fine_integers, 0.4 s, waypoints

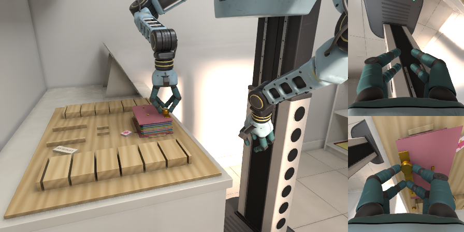R 331 -90 882, -3 -7 -100, 93 -36 0, 19, tips 19 -16 130, 19 19 131, -19 6 127, -19 -6 127. L 74 86 760, -31 -35 -88, 22 -93 29, 19, tips 19 18 131, 19 -18 131, -19 -18 131, -19 18 131. Base. Camera 666 633 1140, -43 -84 -34, -89 46 -2
33059,-8970,88230,25553,17505,-1089,1921,1895,-1640,13032,1857,1901,13065,-1857,633,12675,-1857,-567,12662,7393,8647,75995,27521,2409,-4985,1948,1857,1762,13074,1857,-1806,13085,-1857,-1806,13085,-1857,1808,13112,0,0,0

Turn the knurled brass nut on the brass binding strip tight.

31922,-7639,88313,31315,2032,-1325,466,1894,-387,12575,1857,56,12364,-1857,-45,12385,-1857,101,12305,7380,8626,75995,27530,2411,-4980,1989,1857,1782,13053,1857,-1836,13040,-1857,-1836,13041,-1857,1813,13039,-3,-1,-5
